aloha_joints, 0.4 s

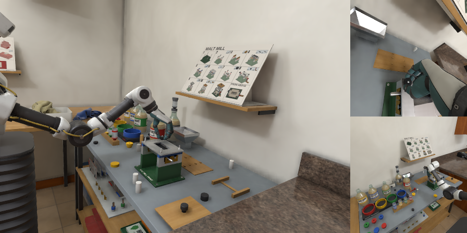R joints 63 0 69 -15 -93 20, 683 -273 149, 0 0 -100, 91 -42 0, 17, tips 13 32 123, 21 63 125, 3 64 126, -13 58 122, -27 60 110. Torso joints 279. Base. Camera 147 -1114 471, 57 79 -22, 82 -57 8
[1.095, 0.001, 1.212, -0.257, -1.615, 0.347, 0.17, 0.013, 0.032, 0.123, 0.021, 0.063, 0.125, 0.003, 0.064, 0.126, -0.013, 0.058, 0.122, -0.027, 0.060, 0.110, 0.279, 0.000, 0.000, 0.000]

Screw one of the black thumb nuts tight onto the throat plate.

[1.104, -0.012, 1.181, -0.326, -1.620, 0.439, 0.01, 0.020, 0.068, 0.105, 0.020, 0.042, 0.116, 0.005, 0.049, 0.119, -0.013, 0.058, 0.121, -0.027, 0.061, 0.110, 0.279, 0.000, 0.000, -0.001]
